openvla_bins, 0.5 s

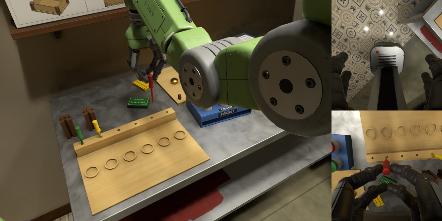R -51 -103 667, 5 77 64, -91 30 -29, 8, tips 18 -12 146, 18 12 146, -18 5 143, -18 -5 143. L -179 223 273, 6 77 63, 39 -60 70, 126, tips 18 74 147, 18 -74 147, -18 -74 147, -18 74 147. Base. Camera 554, -6 -77 -63

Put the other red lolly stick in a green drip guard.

216 105 143 130 134 132 0 128 124 130 128 134 131 128 134 131 128 122 131 128 128 128 128 128 128 255 128 128 128 128 128 128 128 128 128 128 128 128 128 128 128
